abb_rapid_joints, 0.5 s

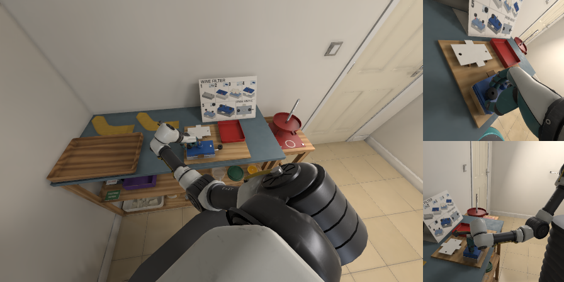R joints 30 -6 64 -43 -94 90, 520 -286 893, 1 -1 -100, -1 -100 1, 37, tips 15 21 124, 24 72 125, 7 72 125, -10 40 66, -21 39 60. Torso joints 440. Base. Head -41 50. Camera 52 -53 1539, 49 -42 -77, -65 -76 0
MoveAbsJ [29.6,-6.1,64.0,-42.8,-94.4,90.5], vmax, fine, tool0;
g_MoveTo 36.6;
Set_thumb [15.3,20.8,124.3];
Set_index [24.0,72.4,125.3];
Set_middle [6.5,72.4,125.2];
Set_ring [-9.8,40.3,65.7];
Set_little [-21.0,39.1,59.8];
Set_torso [440.1];
Set_base [0.0,0.0,0.0];
Set_head [-40.7,49.7];

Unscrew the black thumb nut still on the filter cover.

MoveAbsJ [29.9,-6.1,63.7,-42.9,-94.5,90.2], vmax, fine, tool0;
g_MoveTo 26.7;
Set_thumb [15.3,25.8,124.3];
Set_index [24.0,67.4,125.3];
Set_middle [6.5,67.4,125.2];
Set_ring [-9.9,40.2,65.2];
Set_little [-20.6,39.0,59.8];
Set_base [-0.1,0.0,0.0];
